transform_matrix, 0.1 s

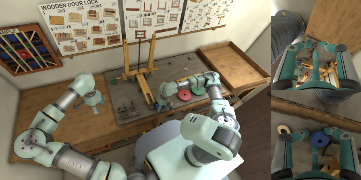R 391 -200 835, 0 0 -100, 42 91 0, 53, tips 0 -31 145, 33 15 146, -34 15 146. L 474 233 1074, 0 0 -100, 71 71 0, 27, tips 0 22 146, 19 -11 146, -19 -11 146. Base. Camera 58 215 1780, 49 -28 -83, -47 -88 2
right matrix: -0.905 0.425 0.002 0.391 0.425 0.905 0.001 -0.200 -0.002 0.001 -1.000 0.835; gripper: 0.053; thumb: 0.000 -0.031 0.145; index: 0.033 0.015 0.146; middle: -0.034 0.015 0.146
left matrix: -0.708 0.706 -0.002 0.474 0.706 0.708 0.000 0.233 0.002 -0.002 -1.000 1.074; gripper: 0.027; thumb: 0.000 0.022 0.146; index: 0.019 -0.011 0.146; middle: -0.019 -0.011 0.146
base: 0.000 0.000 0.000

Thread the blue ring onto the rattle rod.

right matrix: -0.906 0.424 0.003 0.390 0.424 0.906 -0.002 -0.200 -0.003 0.000 -1.000 0.840; gripper: 0.038; thumb: 0.000 -0.030 0.145; index: 0.022 0.013 0.143; middle: -0.022 0.013 0.144
left matrix: -0.708 0.706 -0.003 0.474 0.706 0.708 0.000 0.233 0.002 -0.002 -1.000 1.074; index: 0.018 -0.010 0.146; middle: -0.018 -0.010 0.146
